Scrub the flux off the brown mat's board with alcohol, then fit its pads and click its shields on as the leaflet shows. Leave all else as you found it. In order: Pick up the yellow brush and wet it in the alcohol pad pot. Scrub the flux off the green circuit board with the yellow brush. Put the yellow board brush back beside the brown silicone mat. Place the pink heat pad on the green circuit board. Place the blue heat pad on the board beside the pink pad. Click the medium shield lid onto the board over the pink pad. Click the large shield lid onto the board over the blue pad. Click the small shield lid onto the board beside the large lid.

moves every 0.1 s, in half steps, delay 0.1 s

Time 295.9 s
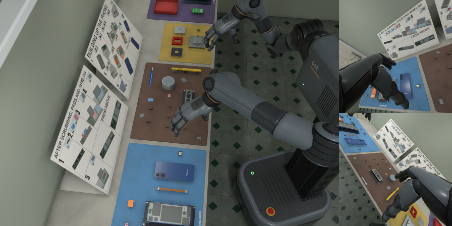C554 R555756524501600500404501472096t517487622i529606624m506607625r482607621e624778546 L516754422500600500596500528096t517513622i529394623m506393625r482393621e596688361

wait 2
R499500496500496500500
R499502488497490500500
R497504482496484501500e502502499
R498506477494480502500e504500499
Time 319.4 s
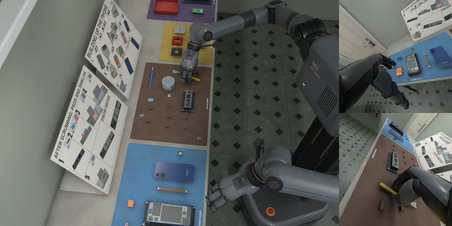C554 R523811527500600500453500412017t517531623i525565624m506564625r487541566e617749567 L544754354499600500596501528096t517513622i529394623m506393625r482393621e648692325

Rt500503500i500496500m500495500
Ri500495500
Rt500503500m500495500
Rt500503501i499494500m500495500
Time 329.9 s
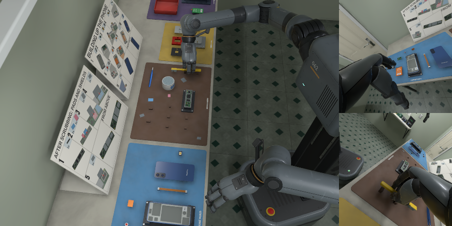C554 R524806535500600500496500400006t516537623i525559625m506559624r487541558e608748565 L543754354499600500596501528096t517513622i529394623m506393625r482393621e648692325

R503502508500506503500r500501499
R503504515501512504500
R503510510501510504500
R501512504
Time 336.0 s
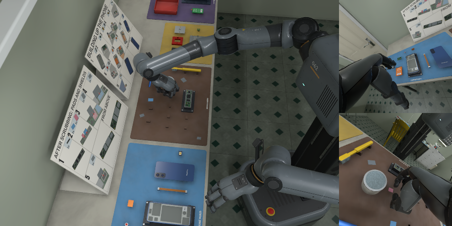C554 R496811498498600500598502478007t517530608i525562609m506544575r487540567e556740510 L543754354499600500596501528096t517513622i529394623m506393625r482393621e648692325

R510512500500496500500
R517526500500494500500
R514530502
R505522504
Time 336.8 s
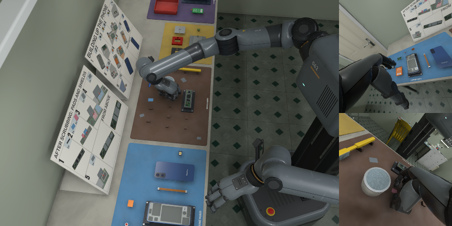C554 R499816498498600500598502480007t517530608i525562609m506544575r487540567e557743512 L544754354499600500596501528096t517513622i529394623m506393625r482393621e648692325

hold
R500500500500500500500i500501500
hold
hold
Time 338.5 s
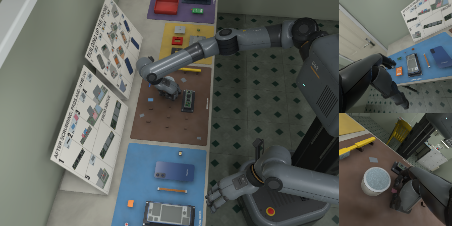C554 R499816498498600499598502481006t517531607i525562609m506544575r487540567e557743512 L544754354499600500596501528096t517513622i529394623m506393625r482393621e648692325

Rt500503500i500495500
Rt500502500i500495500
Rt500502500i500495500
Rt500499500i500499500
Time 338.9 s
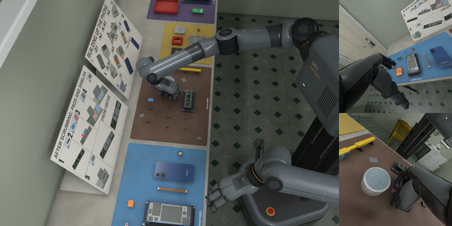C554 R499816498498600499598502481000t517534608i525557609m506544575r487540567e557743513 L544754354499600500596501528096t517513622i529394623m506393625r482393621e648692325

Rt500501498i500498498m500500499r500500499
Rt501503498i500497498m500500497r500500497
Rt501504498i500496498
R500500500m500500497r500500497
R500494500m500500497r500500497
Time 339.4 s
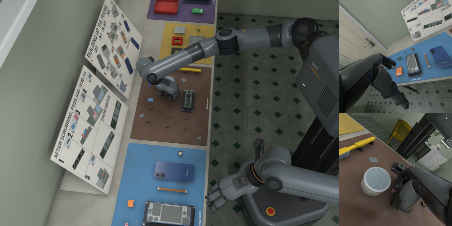C554 R499817498498600499598502481000t517534607i525556608m506544572r487540564e557743513 L544754354499600500596501528096t517513622i529394623m506393625r482393621e648692325

R500486500m500500497r500500497
R500480500m500500497r500500497
R501480502
R500488500m500500497r500501498
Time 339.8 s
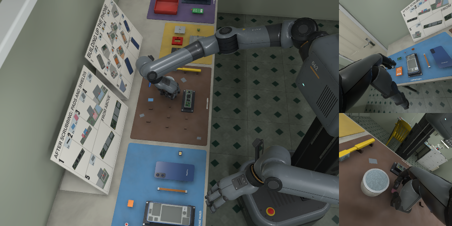C554 R499814498497600499598502481000t517534607i525556609m506544569r487540560e557742515 L543754354500600500596501528096t517513622i529394623m506393625r482393621e648692325

R500496500
hold
hold
R501480502
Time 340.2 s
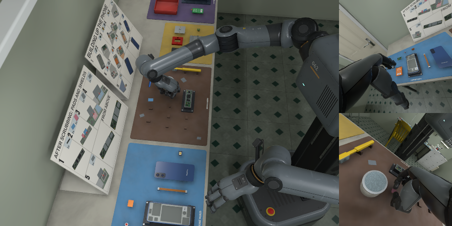C554 R499813498497600499598502481000t517534607i525556609m506544566r487541559e557741515 L543754354499600500596501528096t517513622i529394623m506393625r482393621e648692325

R503460500500504500500
R509456496500520500500
R519464492500540500500e516488557
R522480489500552500500e526496563
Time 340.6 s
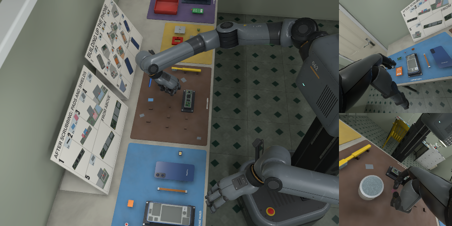C554 R499806498497600500597503475000t517534607i525556609m506544566r487541559e558740521 L543754354499600500596501528096t517513622i529394623m506393625r482393621e648692325

R525494487497558500500e532502565
R526502489497560500500e534504564
R526502489497560500500e540500565
R525502487497562500500
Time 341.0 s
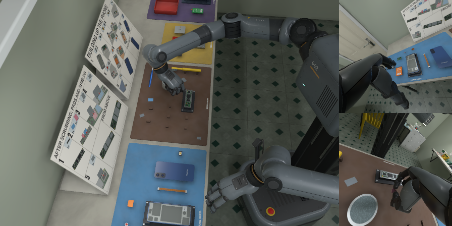C554 R504803495498600501579503438000t517534607i525556609m506544566r487541559e565739535 L543754354500600500596501528096t517513622i529394623m506393625r482393621e648692325

R525502487497562500500
R525502487497560500500
R525502487497560500500
R525502487496562501500
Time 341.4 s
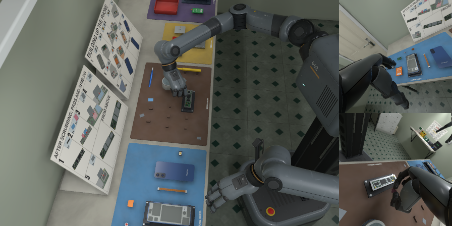C554 R510803493499600502543502410000t517534607i525556609m506544566r487541559e574738548 L543754354499600500596501528096t517513622i529394623m506393625r482393621e648692325

R525502487497562502500
R526500489498560501500
R525502487497558500500e540458535
R519514489498548501500
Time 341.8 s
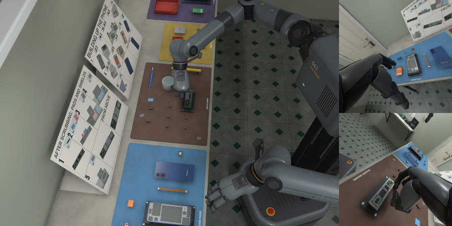C554 R515803490500600502499502400000t517534607i525556609m506544566r487541559e585733558 L543754354499600500596501528096t517513622i529394623m506393625r482393621e648692325

R514526492498534501500
R508522497498518501500
R503512500
R500508500
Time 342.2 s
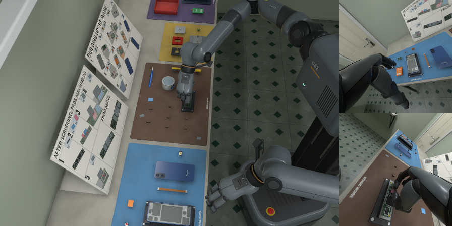C554 R518807488500600502472502404000t517534607i525556609m506544566r487541559e589729561 L543754354499600500596501528096t517513622i529394623m506393625r482393621e648692325

R500506500
R500504500
hold
hold
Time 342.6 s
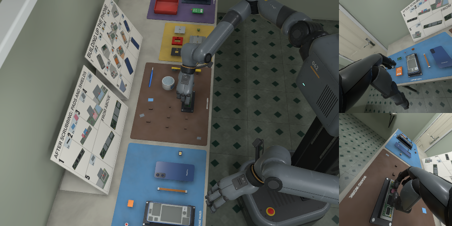C554 R518808488500600501472501404000t517534607i525556609m506544566r487541559e589729561 L543754354499600500596501528096t517513622i529394623m506393625r482393621e648692325

hold
hold
R502504499
R502506499500498500500
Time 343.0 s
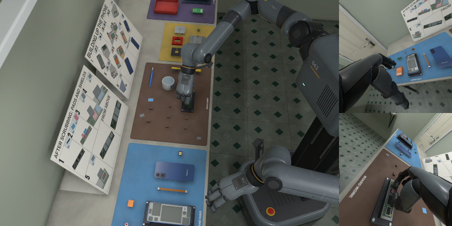C554 R518808488500600501472501404000t517534607i525556609m506544566r487541559e589729561 L543754354499600500596501528096t517513622i529394623m506393625r482393621e648692325

R503508500
R502506499
R502506499
hold
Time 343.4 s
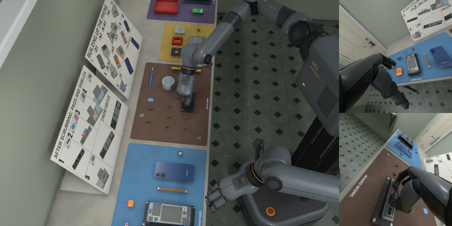C554 R518809488500600501473501404000t517534607i525556609m506544566r487541559e589730561 L543754354499600500596501528096t517513622i529394623m506393625r482393621e648692325

hold
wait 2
R503500500499502498500
R503498500
hold
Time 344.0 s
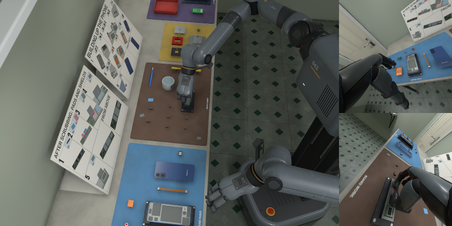C554 R519809488500600501472501404000t517534607i525556609m506544566r487541559e589730561 L544754354499600500596501528096t517513622i529394623m506393625r482393621e648692325

R500502500
hold
hold
hold
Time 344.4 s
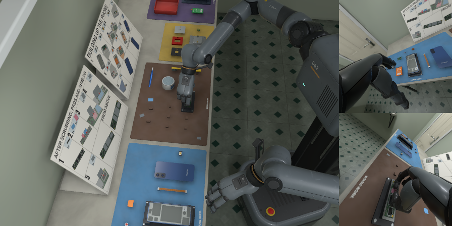C554 R519809488500600501472501404000t517534607i525556609m506544566r487541559e589730561 L544754354499600500596501528096t517513622i529394623m506393625r482393621e648692325

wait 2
Rt500502499i500498499
Rt500499500i500499500
Ri500501500
R500502500t500498500i500502500
Rt500497500i500503500
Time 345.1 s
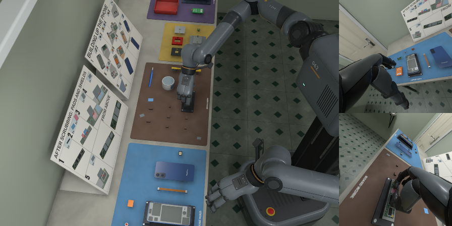C554 R519809488500600501472501404000t517533607i525556609m506544566r487541559e589730561 L543754354499600500596501528096t517513622i529394623m506393625r482393621e648692325

Ri500503500
Rt500497501
hold
Rt500498501
Rt500498501
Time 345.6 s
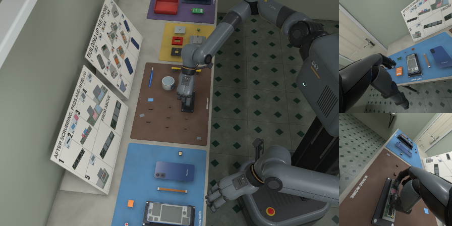C554 R519809488500600501472501404005t517530607i525559608m506544566r487541559e589730561 L543754354499600500596501528096t517513622i529394623m506393625r482393621e648692325

hold
Rt500498501
hold
R500492500
R500474500
R479466505t500497500i501506500m500500503r500499503
R445470510500498500500t500498500m500500506r500499505
R413482513500494500500t500499500m500500506r500499506
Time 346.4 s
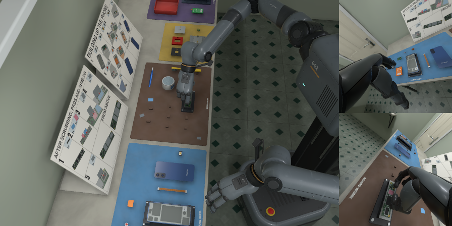C554 R517805488500600501472501404008t517528608i525561608m506544566r487541559e589728561 L543754354499600500596501528096t517513622i529394623m506393625r482393621e648692325

R393492515500492500500m500500505
R387498517498494501500m500500503r500500503
R387498517498494501500m500500502
R396498516501494502500
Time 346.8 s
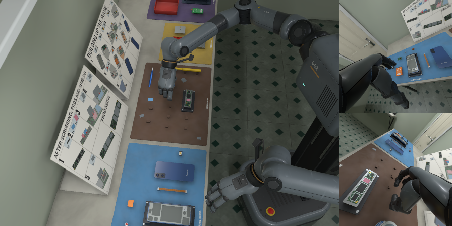C554 R496803492500600500477500403011t517527608i526565608m506544573r487540565e578738551 L543754354499600500596501528096t517513622i529394623m506393625r482393621e648692325

R411502513501494502500m500500501
R427510511501496502500
R456524507501498502500
R482532503
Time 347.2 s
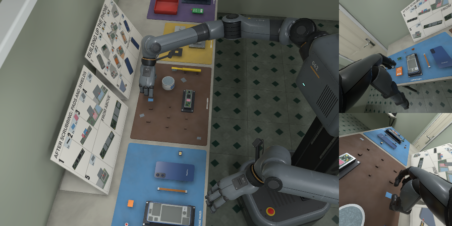C554 R476804495501600499481499402011t517527608i526565608m506544575r487540566e563741531 L543754354499600500596501528096t517513622i529394623m506393625r482393621e648692325

R495526504
R498512504
R500508503
R500506500
